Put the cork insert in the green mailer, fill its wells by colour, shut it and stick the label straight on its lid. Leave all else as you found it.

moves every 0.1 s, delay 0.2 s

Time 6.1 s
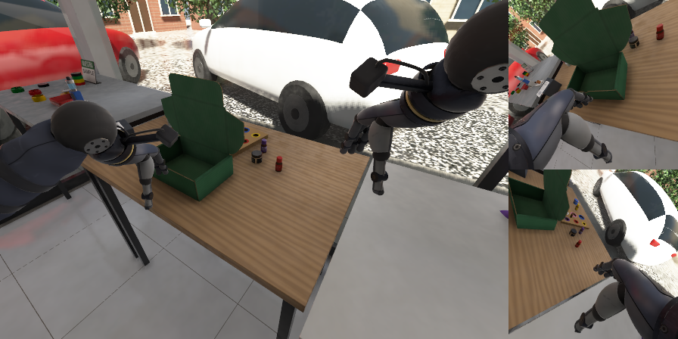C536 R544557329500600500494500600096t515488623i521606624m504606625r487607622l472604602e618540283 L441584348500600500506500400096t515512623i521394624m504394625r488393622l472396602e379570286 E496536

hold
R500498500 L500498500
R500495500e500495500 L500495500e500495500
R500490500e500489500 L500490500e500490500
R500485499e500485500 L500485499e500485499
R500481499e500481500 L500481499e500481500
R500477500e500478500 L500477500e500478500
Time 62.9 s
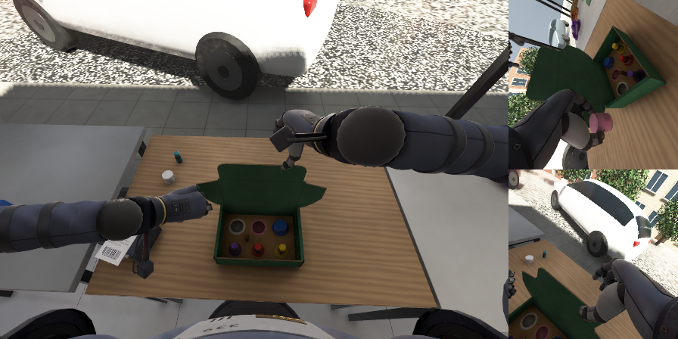C554 R514592329475596514485482597039t515510624i515583625m506544574r490540566l479539559e609568294 L461638315489587549402500478022t515480624i515431625m506455563r490458556l478458551e367572272 E500554

R533514518502517508500 L551514500e547533535
R531517515502517508500 L549519501e548532527
R529519513502517508500 L546523503
R526521510502517508500 L535529503
R522522507502517508500 L523533502
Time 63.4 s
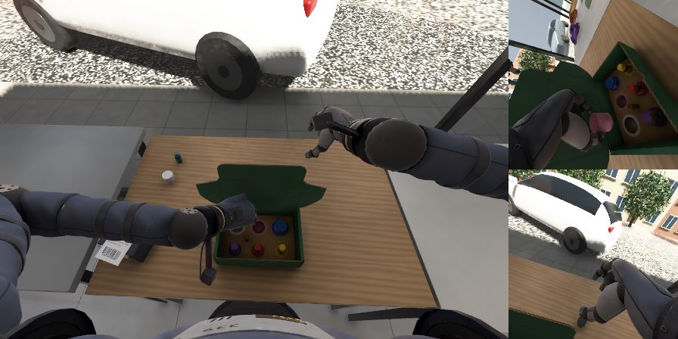C554 R531597339467591526516479596039t515510624i515583625m506544574r490540566l479539559e620572278 L487644313489587549402500478022t515480624i515431625m506455563r490458556l478458551e392591292 E500554

R519523504501517508500 L510530501
R517524503501517508500 L502522500
R517525503502517508500e499511493 L499512499
R517525504502517508500
R518523507502517508500
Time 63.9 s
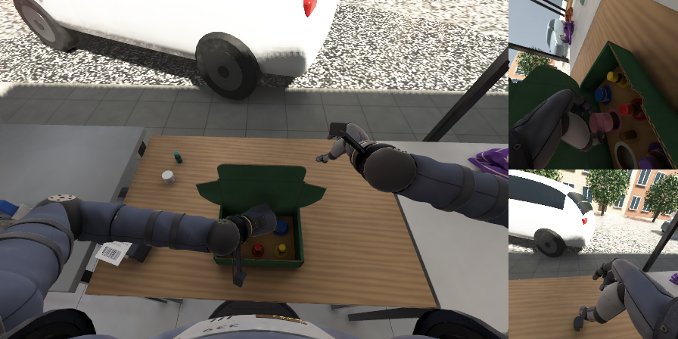C554 R544609344464584540550481585039t515510624i515583625m506544574r490540566l479539559e623578270 L501660314489587549402500478022t515480624i515431625m506455563r490458556l478458551e404602293 E500554

R518522511502517508500 L500500500
R519520515501517508500
R520518518501517508500
R522516523502517508500
R524514526502517508500e493507507
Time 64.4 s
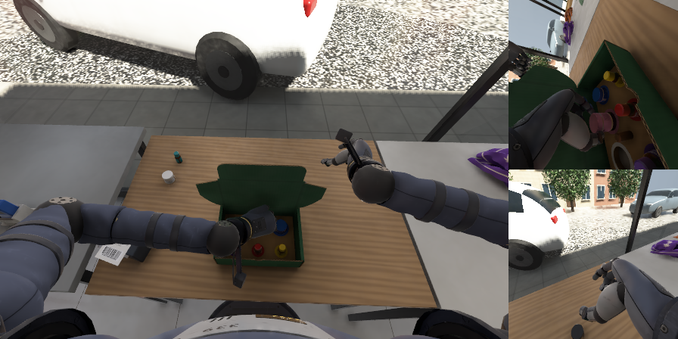C554 R556623350467576556579490561039t515510624i515583625m506544574r490540566l479539559e621585268 L501662314489587549402500479022t515480624i515431625m506455563r490458556l478458551e404603292 E500554

R520510523501513507500
R515505518501509504500
R508502510500505502500
hold
hold
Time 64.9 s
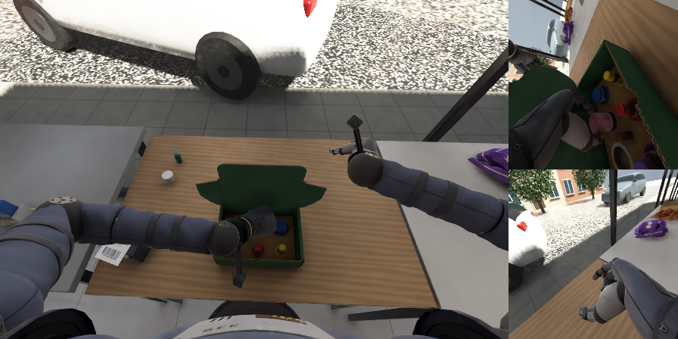C554 R567629362474571566593499538039t515510624i515583625m506544574r490540566l479539559e618589271 L501662314489587549402500479022t515480624i515431625m506455563r490458556l478458551e404603292 E500554

hold
hold
L501502501
L501504501
L501505500
L500505500
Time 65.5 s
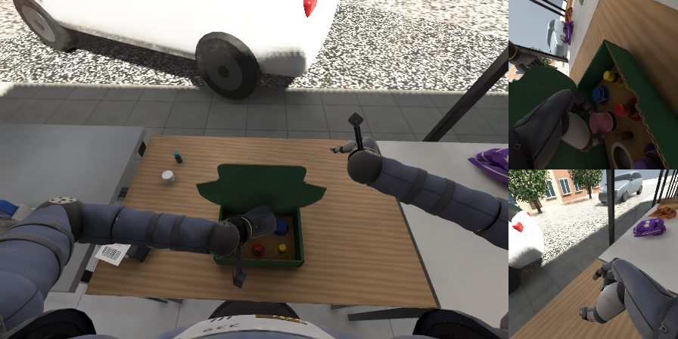C554 R568629363474571566593500536039t515510624i515583625m506544574r490540566l479539559e617589271 L501662314489587549402500479022t515480624i515431625m506455563r490458556l478458551e404603292 E500554

L500506499e502499502
L500507499e502499502
L500507500499500500500e502502499
L500507500
L500505500
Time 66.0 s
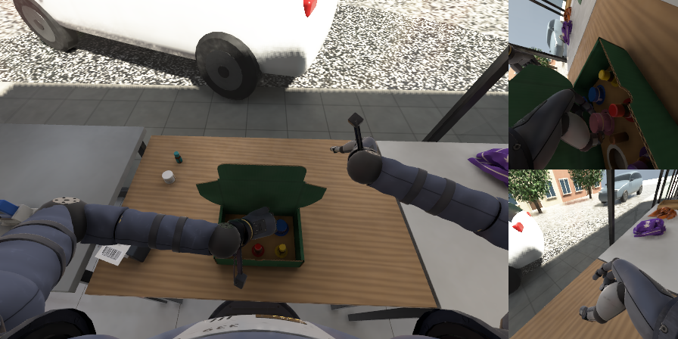C554 R568629363474571566593500536039t515510624i515583625m506544574r490540566l479539559e617589271 L501666314489587549402500479022t515480624i515431625m506455563r490458556l478458551e405603292 E500554

hold
hold
Lt499490499i501510498r500499500
Lt500497500i501504500r500499500
Lt500501500i500499500r500501500
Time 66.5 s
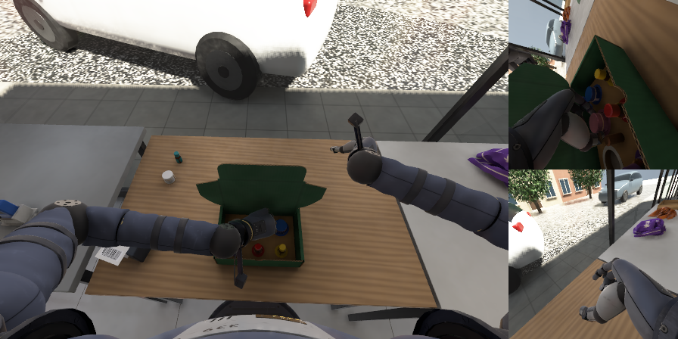C554 R568629363474571566593500536039t515510624i515583625m506544574r490540566l479539559e617589271 L501668314489587548402500479022t515480624i515431625m506455563r490458556l478458551e405604292 E500554

Lt501502500i500498500r500501500
L500500500t501503500i500497500
Lt500504500i500496500
Lt500503500i500494500m500501505r500501502l501501503
Lt500501500m500502507r500501506l500501503
Lm500501508l501502506
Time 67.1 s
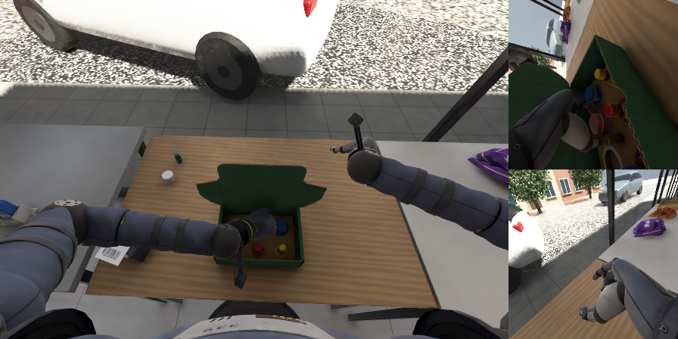C554 R568629363474571566593500536039t515510624i515583625m506544574r490540566l479539559e617589271 L501668314489587548402500479027t515483624i515427626m506455563r490458556l478458551e405604291 E500554

Lm500500506l500501503
Lm500500504r500500502
Lm500500503r500500502l500500502
L500498500r500500502
L500492500r500500502
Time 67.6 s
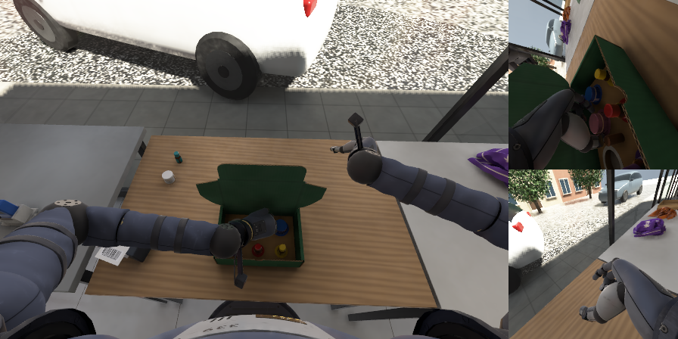C554 R568629363474571566593500536039t515510624i515583625m506544574r490540566l479539559e617589271 L501668314489587548402500479030t515485624i515423625m506456572r490459562l478461556e405604291 E500554

L499484500t500504500i500496500r500500502l501500502
L494476499500498500500t500507500i500493500r500500502
L487471498500495500500t500506500
L474474497501489501500
L463479497501485500500e476493487
